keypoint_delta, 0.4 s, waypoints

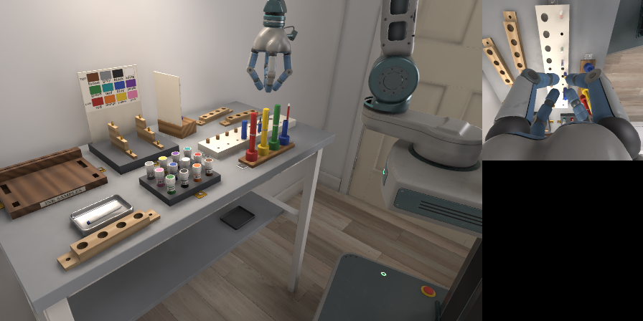R 89 243 917, -2 100 -2, 1 -2 -100, 24, tips 0 -22 157, 21 0 157, 0 21 157, -22 0 158. Base. Camera 408, 2 48 88, 100 -4 0

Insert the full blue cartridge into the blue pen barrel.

R504567505502499510506501501t500500500i501500500m500501500r500500500 B500500500
